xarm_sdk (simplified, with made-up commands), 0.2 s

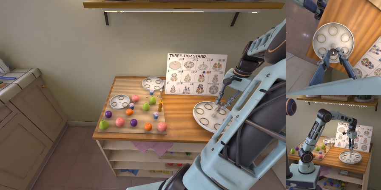R 376 -365 160, 0 0 -100, 84 55 0, 29. Base. Camera 3 122 620, 73 -11 -67, -15 -99 0
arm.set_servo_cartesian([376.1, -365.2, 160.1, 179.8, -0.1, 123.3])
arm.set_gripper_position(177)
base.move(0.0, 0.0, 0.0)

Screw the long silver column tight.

arm.set_servo_cartesian([375.2, -365.0, 157.1, 179.8, -0.1, 98.3])
arm.set_gripper_position(6)
